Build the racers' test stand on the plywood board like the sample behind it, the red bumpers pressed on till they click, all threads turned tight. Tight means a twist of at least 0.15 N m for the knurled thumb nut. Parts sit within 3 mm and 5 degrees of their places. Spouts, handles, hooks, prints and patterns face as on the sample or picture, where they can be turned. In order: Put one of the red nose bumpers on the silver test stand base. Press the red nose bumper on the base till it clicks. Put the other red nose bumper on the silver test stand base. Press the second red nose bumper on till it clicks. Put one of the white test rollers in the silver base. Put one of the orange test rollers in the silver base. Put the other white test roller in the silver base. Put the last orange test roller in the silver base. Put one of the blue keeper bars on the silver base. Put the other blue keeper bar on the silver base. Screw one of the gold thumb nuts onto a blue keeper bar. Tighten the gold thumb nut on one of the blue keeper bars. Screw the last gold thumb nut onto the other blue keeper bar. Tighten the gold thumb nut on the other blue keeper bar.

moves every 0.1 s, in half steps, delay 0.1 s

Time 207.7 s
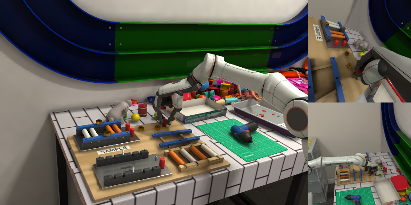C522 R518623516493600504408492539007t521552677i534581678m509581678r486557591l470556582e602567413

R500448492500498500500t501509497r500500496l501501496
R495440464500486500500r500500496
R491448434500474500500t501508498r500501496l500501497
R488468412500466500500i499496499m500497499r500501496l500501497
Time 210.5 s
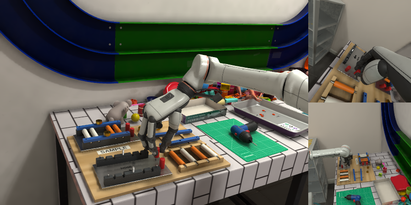C522 R509618449493600497409493459007t521552677i534581678m509581678r486561580l469559573e607556389

R502510499
R502510499
R502510499
R502506499
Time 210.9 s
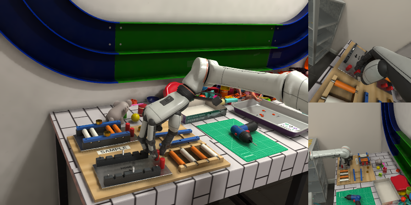C522 R509621449493600497409493459007t521552677i534581678m509581678r486561580l469559573e607556389

hold
hold
R502502499t501505498i499497499m499498499
Rt500501500i500499500m500499500
Rt500499500i500501500m500501500
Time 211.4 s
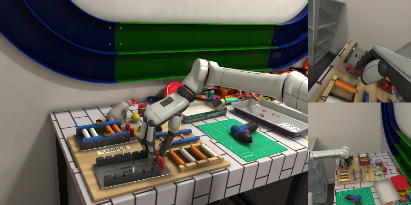C522 R509621449493600497409493459008t521552677i534581678m509581678r486561580l469559573e607556389

R500500500t500499500i500502500m501502500
Rt500498500i500502500m500503500
R499500498t500498500i500503500m500503500
R498498499t500494500i500507500m500507501r500499502l500499502
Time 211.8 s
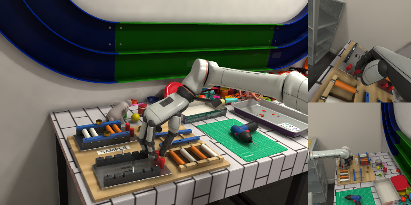C522 R509621449493600497409493459012t521550677i534583679m509583677r486561580l469559573e607556389

R498494499m500509501l501497504
R499480498i500504500m500508501r500498508l501497508
R499464498499500502500m499506500r500498506l500499505
R494458495498500507500m499501500l500499503
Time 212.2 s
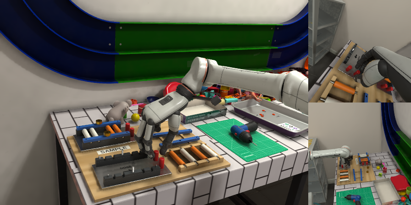C522 R508617449493600497409492459024t521545677i534589678m509592678r486558587l469556579e607556389

R488464493497500509500m500497500r500500503l500500502
R480484489498500507500m500496500r500500503l501500502
R478506488l501500502
R485518492499500502500r500500503l501500502
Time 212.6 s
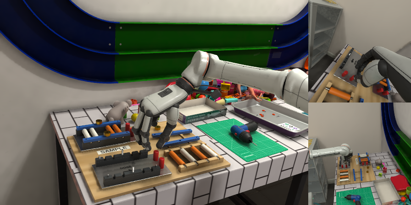C522 R504614447489599495409488460023t521544677i534589678m509589678r486558590l469556582e606556389

R497518497r499500503l500500503
R502522499
R500530500t500499500r500499502l500500502
R500536500
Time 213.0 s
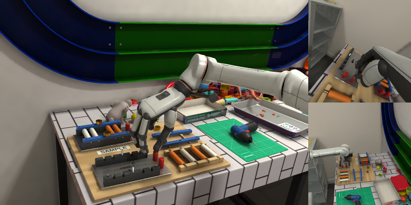C522 R504615446488599495409487460021t521547676i534589678m509589678r486558593l469556584e606556389

R498542501t500497501
R498542499
R496540499t500494502
R496524499
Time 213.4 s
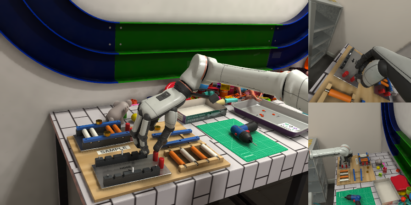C522 R504615447489599496409488460019t521548675i534589678m509589678r486557594l469556585e606556389

R496508499t501493503
R498492499t501493503
R500478500t501494502
R502478499
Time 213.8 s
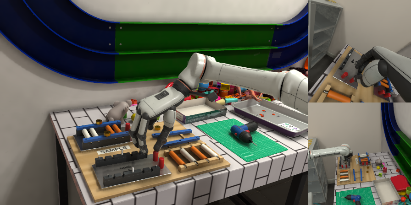C522 R503613446489599495409487460026t522541678i534589678m509589678r486557594l469556585e606557390

Rt500502499
Rt500504499
hold
R504496501t500503499i499498499
R516484506m500499500
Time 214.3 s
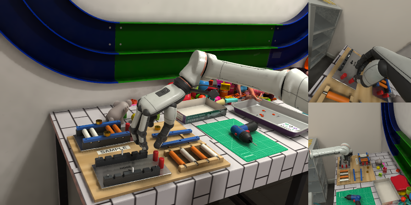C522 R503612446488599495409487460024t522544677i534589678m509589678r486557594l469556585e606556389

R533474511502498501500i500499500
R560476520503498503500
R583488525503498503500
R593496531503498503500m500499500
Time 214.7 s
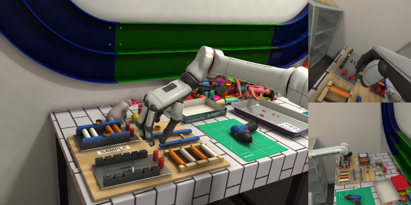C522 R512608450486599496410486459021t522546676i534588678m509588678r486557594l469556585e611555387

R595500530
R595500530502498499500
R593500531502496499500
R595500532502496501500
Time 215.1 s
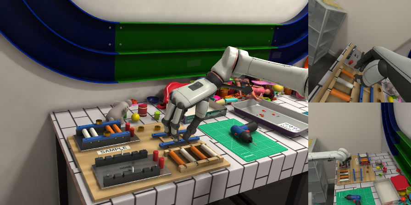C522 R532608457483599499411484457020t522546676i534588678m509587678r486557594l469556585e616554384

R595506532
R588518528502498499500
R576534525502498499500
R549548517
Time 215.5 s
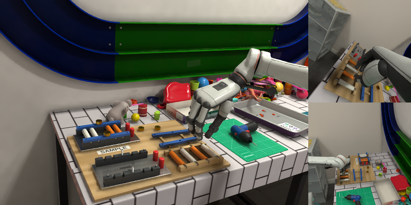C522 R551610463480598500412482455020t522546676i534588678m509587678r486557594l469556585e619554384

R518550505499498498500
R504532499
R502512499
hold
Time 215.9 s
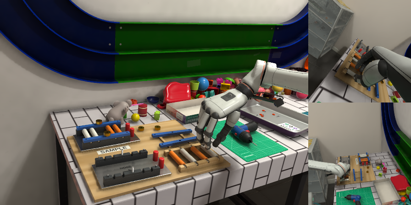C522 R555618465480598500413482455020t522546676i534588678m509587678r486557594l469556585e619554385

hold
R500514500
R500528500501502498500
R500530500
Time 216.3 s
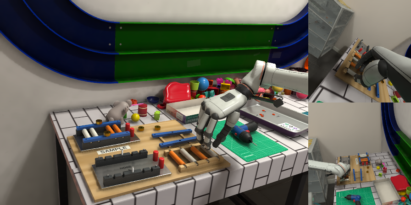C522 R555621465481598500412483455020t522546676i534588678m509587678r486557594l469556585e619554385

R499520498t499502500i500497500m500497500
R500510500t499504500i500494500m500495500
R502504499m500495500
Rt500504501i500494500m500494500
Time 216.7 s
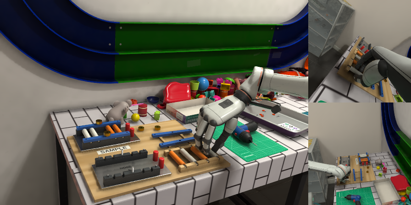C522 R555625465482598501412484455015t521548676i534584678m509584678r486557594l469556585e619554385

Rt500501500i499498499m500498499l501500499
Rt501505498i499497498m500497498r500501497l501500497
R502502499t501509497i498495498m500496497r500500496l501500496
R500496500t501509497i499495498r500500496
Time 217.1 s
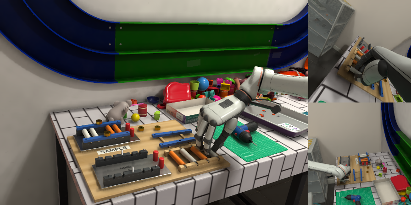C522 R555625465482598501412484455013t521549676i534583678m509583678r486557592l470556583e619554385

R499470498t501509498i499494499m500494498r500500496l501501496
R492444494i499494498r500500496
R463436482499500504500r500500496l501501497
R432448468497500505500t501510497r500501496l500501497
